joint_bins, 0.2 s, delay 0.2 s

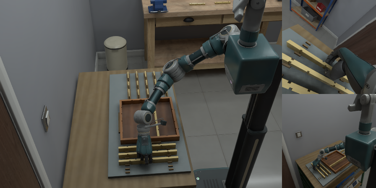R joints 52 8 -81 63 82 -47 -48, 501 158 872, 0 1 -100, 0 100 1, 21, tips 15 28 124, 24 64 125, 6 64 125, -10 40 66, -21 39 60. Torso joints 864. Base. Camera 562 1108 2147, -3 -75 -66, -100 6 -2

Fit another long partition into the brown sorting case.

128 128 128 128 128 128 128 32 128 129 128 128 126 128 128 126 128 128 128 128 128 128 128 128 128 128 128
